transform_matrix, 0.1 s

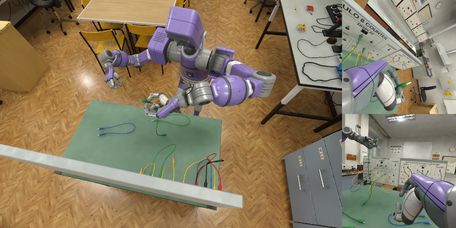R 377 -345 232, 22 62 -75, 88 20 42, 9, tips 18 30 106, 18 65 108, 6 43 74, -10 40 66. L 545 -23 490, -11 -99 -9, -87 5 50, 1, tips 18 -35 107, 19 -56 109, 7 -45 63, -11 -43 56. Base. Camera 823 232 1018, -44 -23 -87, -40 92 -4
right matrix: -0.416 0.883 0.217 0.377 0.755 0.202 0.624 -0.345 0.507 0.424 -0.751 0.232; gripper: 0.009; thumb: 0.018 0.030 0.106; index: 0.018 0.065 0.108; middle: 0.006 0.043 0.074; ring: -0.010 0.040 0.066
left matrix: 0.488 -0.865 -0.113 0.545 -0.133 0.055 -0.990 -0.023 0.863 0.498 -0.088 0.490; gripper: 0.001; thumb: 0.018 -0.035 0.107; index: 0.019 -0.056 0.109; middle: 0.007 -0.045 0.063; ring: -0.011 -0.043 0.056
base: 0.000 0.000 0.000

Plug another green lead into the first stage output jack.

right matrix: -0.416 0.883 0.217 0.378 0.754 0.202 0.625 -0.345 0.508 0.423 -0.750 0.231
left matrix: 0.514 -0.853 -0.089 0.570 -0.105 0.041 -0.994 -0.030 0.852 0.520 -0.068 0.525; gripper: 0.000; thumb: 0.021 -0.059 0.090; index: 0.024 -0.032 0.090
